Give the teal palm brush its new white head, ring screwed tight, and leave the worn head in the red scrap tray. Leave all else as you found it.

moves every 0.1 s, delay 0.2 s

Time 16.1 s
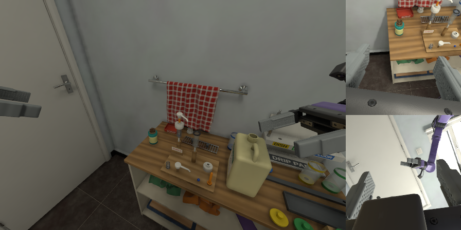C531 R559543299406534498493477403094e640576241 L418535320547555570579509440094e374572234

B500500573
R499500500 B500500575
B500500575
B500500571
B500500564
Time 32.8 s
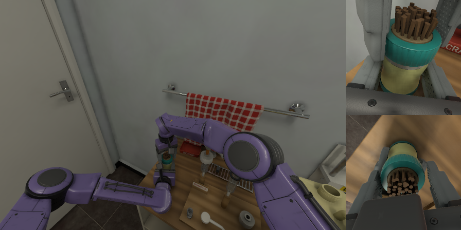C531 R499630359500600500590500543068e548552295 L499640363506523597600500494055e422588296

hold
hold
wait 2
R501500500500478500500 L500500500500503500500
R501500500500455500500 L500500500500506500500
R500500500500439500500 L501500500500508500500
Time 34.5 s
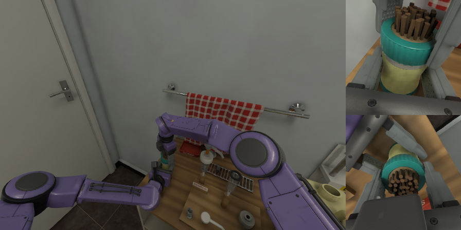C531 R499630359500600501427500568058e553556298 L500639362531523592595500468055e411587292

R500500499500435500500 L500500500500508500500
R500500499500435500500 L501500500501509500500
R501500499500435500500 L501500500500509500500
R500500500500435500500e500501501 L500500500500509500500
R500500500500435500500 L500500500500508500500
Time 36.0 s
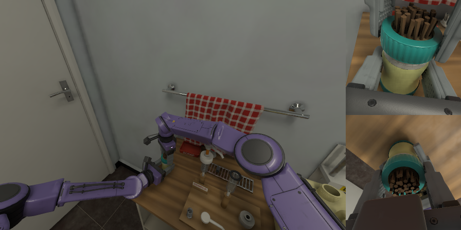C531 R499629359500600500566500425058e557560300 L501640362565523573575500433055e400590284

R500500500500435500500 L501500499500509500500
R500500500500439500500 L500500499500508500500
R500499500500458500500
R500498500500479500500
R500497500 L499500500500501500500
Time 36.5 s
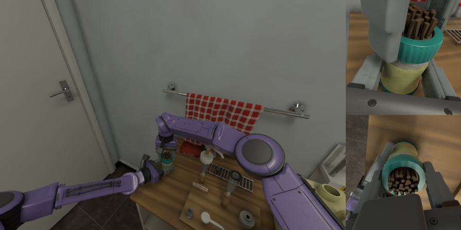C531 R499629359500600500599500513058e557560301 L502640361574523564565500424055e398595281

hold
hold
hold
hold
R500493500500503500500
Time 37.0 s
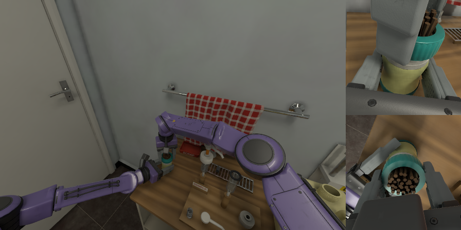C531 R499629359500600500597500523058e557560300 L501640361575523562564500423055e397596281

R500484500500505500500 L500500500500500500519
R500474500500508500500
R501468500500509500500
R502469499502507501500 L501498500499500501500
R504473498505505502500 L501495500498500502500
R507475497509503504500 L501491500496501504500
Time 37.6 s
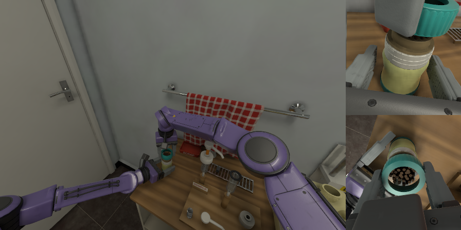C531 R499619359500600500599500513058e558555299 L501640361575523562564500423074e398595281

R510473496513502506500e536473489 L499488499494501506500
R512470495516501508500e544471485 L498484499492501507500
R514467493517500509500e548473481 L497481498492501508500
R516464492518500510500 L496478498492500509500
R517461491518499510500 L495477497493499509500
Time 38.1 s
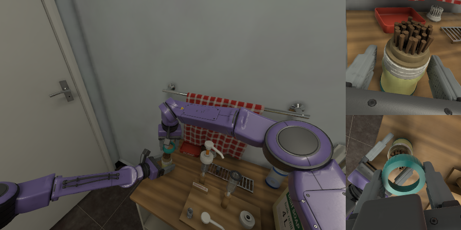C531 R503607357492598518599506510058e574544293 L501635361573533559563498423074e400578284

R518461490518499510500 L494477497493498510500
R517462490518499509500 L495479496494497510500
R516465490517498508500 L497484499495497509500
R514468492515497507500 L500491502496498507492
R511475494512497505500 L503498504
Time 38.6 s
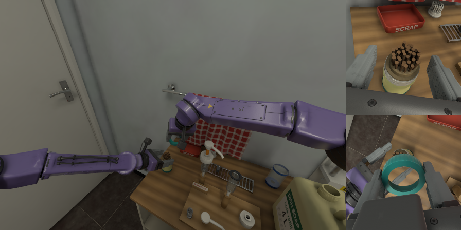C530 R510590354477586545597518515058e595537282 L499625359566549556565499424074e409552283

R507483496508498503500 L504501504
R503491498505498502500 L503502503
R501496499502499501500
hold
L501500499500500501485
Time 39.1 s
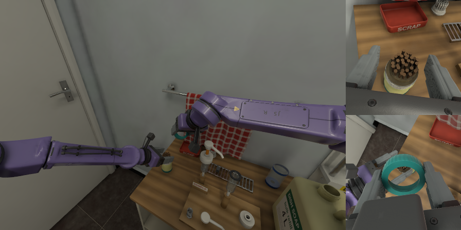C531 R514581351470577556595522522058e603537277 L500624361563554556566500425066e413548283

hold
hold
L500500500
L500500500500500500484
hold
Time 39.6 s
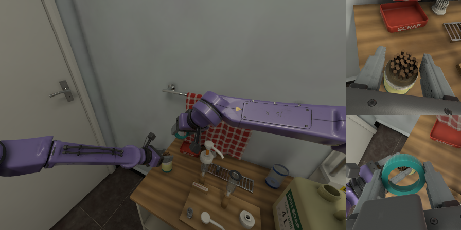C531 R514581351469577556595522522058e603537277 L500624361563554556566500425051e414547283

L500500500
hold
L500500500500500500495
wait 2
L500494500
L500488501
L502483503
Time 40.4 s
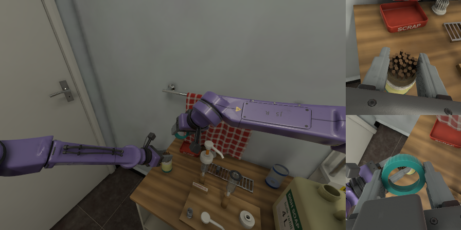C531 R514581351469577556595522522058e603537277 L500624361563554556566500425040e414547283

L506485506500499499500
L514492515499499499500
L522500525499498499500
L532508534
L538514538499498500500
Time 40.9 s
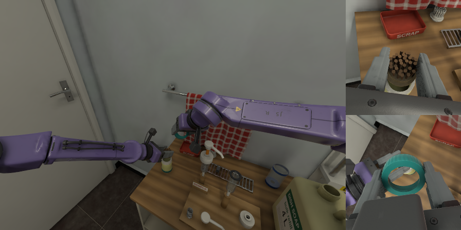C530 R514581351470577556595522522058e603537277 L503619364563554556567499425040e419545285

L541518539500497500500
L541519537
L541520536501496500500
L540520534501496500500
L536520529502495500500
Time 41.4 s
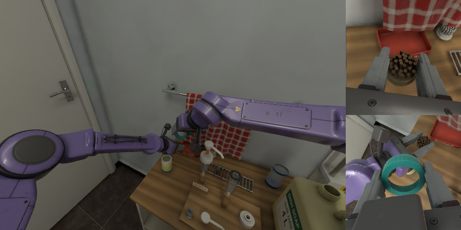C531 R514581351470577556595522522058e603537277 L522627383561555557569498428040e440556295

L530520523502496500500
L522520516502497500500
L514521511
L507520507501498500500
L503517504
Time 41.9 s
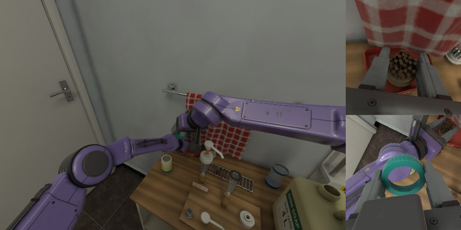C531 R514581351469577556595522522058e603537277 L534635392558554561573499432040e458570298

L501511501
L500505500500500500510
hold
hold
hold
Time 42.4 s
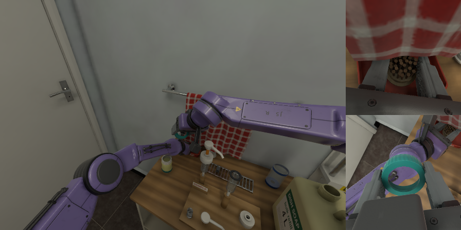C531 R514581351469577556595522522058e603537277 L535641394557554562574500432050e460574298

hold
hold
hold
hold
hold
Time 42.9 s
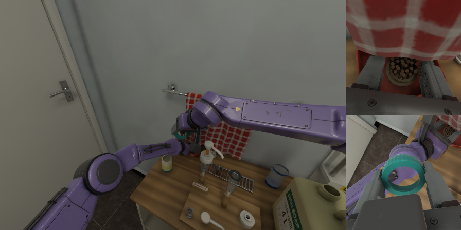C531 R514581351469577556595522522058e603537277 L535641394557554562574500432050e460574298

hold
hold
hold
hold
hold
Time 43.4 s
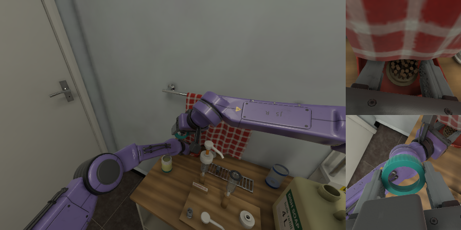C531 R514581351469577556595522522058e603537277 L535641394557554562574500432050e460574298

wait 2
L493492494
L487485487
L484479483
L487480482
L496484484501501499500
L508490484502503498511
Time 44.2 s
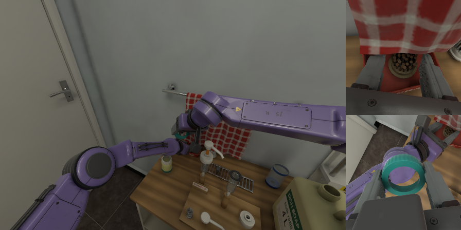C531 R514581351469577556595522522058e603537277 L531636389557554562574500432050e453564298

L523496484504504496500
L536501483505505495500e508511502
L546505482505505495500e517517502
L550507482505505495500e522521502
L545507485505504495500e520523502
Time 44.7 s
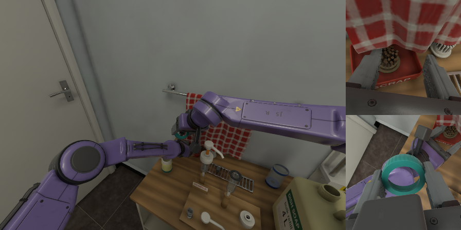C531 R514581351470577556595522522058e603537277 L539633382562548562570500429061e454565298

L535506488504503495500e515520501
L521504493503502497500
hold
hold
hold
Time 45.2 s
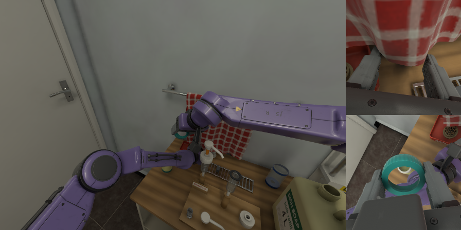C531 R514581351469577556595522522058e603537277 L555635377568540561567500426061e460572298

hold
hold
hold
hold
hold
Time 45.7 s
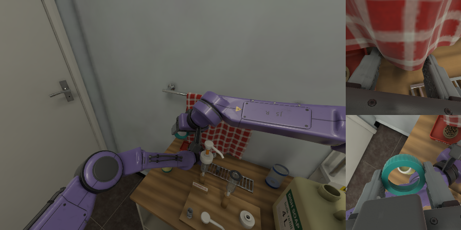C531 R514581351469577556595522522058e603537277 L555635377568540561567500425061e460572298

hold
hold
hold
L509502505499501500500
L519506510499502499500
L526512514499501500500
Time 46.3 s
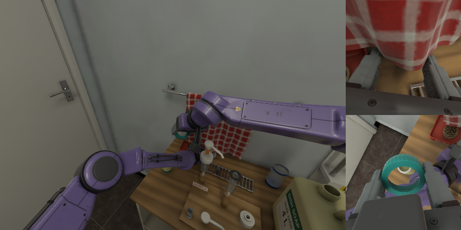C530 R514581351469577556595522522058e603537277 L556636377568540561566500425061e461573298

L527515515500499501500
L523513513
L517509510
hold
L503502503
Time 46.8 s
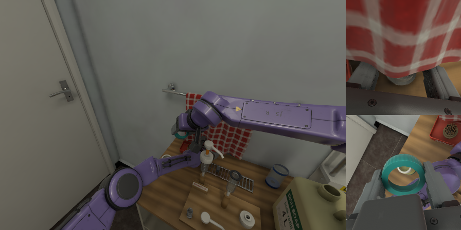C531 R514581351469577556595522522058e602537277 L566641383568541560566500425061e474588294

hold
L500500500500500500491
hold
hold
hold
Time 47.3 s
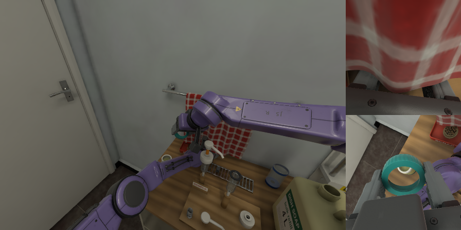C531 R514581351469577556595522522058e603537277 L567642384568541560566500425052e476590293

L500499500500500500484
hold
hold
hold
L500500500500500500495
